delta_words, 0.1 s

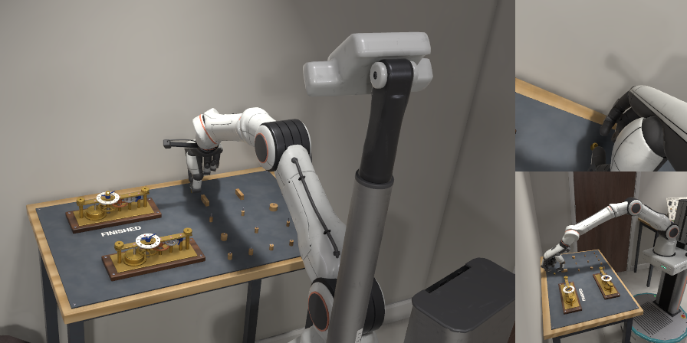R -103 1048 1754, 0 100 0, -18 0 98, 11, tips 24 44 155, 25 90 157, 9 62 105, -14 57 94, -31 55 84. Base. Camera 1067, 4 49 87, 100 -8 0

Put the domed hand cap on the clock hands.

R down 7 tipaway 0 open 1t500500500i500500500m500500500r500500500l500500500 B500500500
